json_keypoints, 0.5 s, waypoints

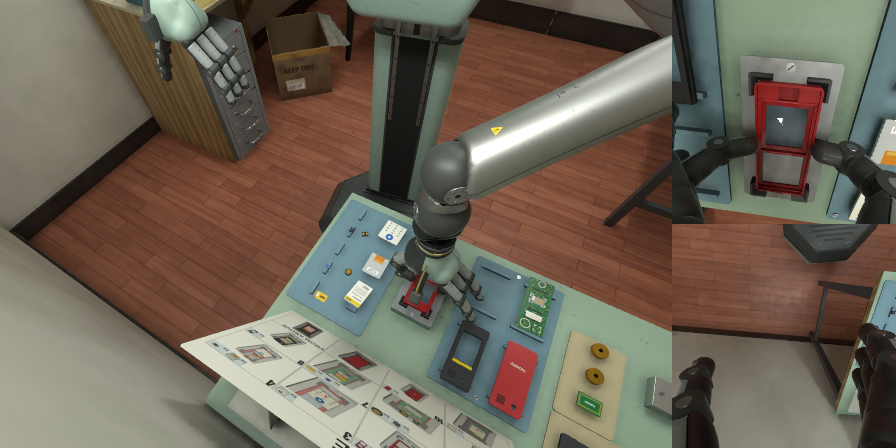R 401 -290 286, 0 0 -100, 0 100 0, 126, tips 0 -75 145, 23 74 147, 0 74 147, -23 74 147. L 523 187 22, 3 8 -100, -17 -98 -9, 43, tips 0 32 129, 23 -93 136, 0 -29 130, -23 -93 136. Base. Camera 825 151 660, -49 -23 -84, -36 93 -5
{"right": {"points": [401.3, -290.2, 406.3, 401.0, -363.2, 286.3, 401.1, -217.1, 286.4], "thumb": [0.0, -75.3, 145.1], "index": [23.0, 73.7, 146.7], "middle": [0.0, 73.7, 146.7], "ring": [-23.0, 73.7, 146.7]}, "left": {"points": [518.5, 177.0, 141.2, 517.3, 155.6, 19.0, 527.9, 217.8, 24.4], "thumb": [0.0, 31.9, 129.0], "index": [23.0, -93.3, 135.8], "middle": [0.0, -29.1, 130.5], "ring": [-23.0, -93.3, 135.8]}, "base": [0.0, 0.0, 0.000]}

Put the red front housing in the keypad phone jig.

{"right": {"points": [401.1, -289.7, 406.4, 401.0, -362.7, 286.4, 401.1, -216.6, 286.4], "index": [23.0, 73.6, 146.8], "middle": [0.0, 73.6, 146.8], "ring": [-23.0, 73.6, 146.8]}, "left": {"points": [518.4, 176.9, 138.4, 518.5, 162.6, 16.8, 526.5, 210.5, 20.9], "thumb": [0.0, 30.3, 128.0], "index": [23.0, -93.4, 135.7], "middle": [0.0, -25.3, 129.5], "ring": [-23.0, -93.4, 135.7]}, "base": [-0.3, 0.0, 0.000]}
